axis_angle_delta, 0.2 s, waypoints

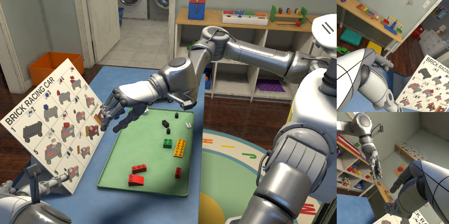R 502 373 1027, 40 49 -77, 18 79 59, 14, tips 15 29 134, 16 72 136, 7 47 80, -11 43 71. L 537 579 995, 47 -79 -40, -77 -59 26, 104, tips 9 10 133, 25 -112 135, 6 -113 135, -11 -113 131. Camera 88 778 1459, 43 -71 -56, -85 -53 2

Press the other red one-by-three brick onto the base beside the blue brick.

right position: 2.0 -2.5 -4.1; rotation: -0.53 0.30 -0.79 16.6; gripper: 1.3; thumb: 0.0 0.0 0.0; index: 0.0 -0.1 0.0; middle: 0.0 0.0 0.0; ring: 0.0 0.0 0.0
left position: 0.0 0.0 0.0
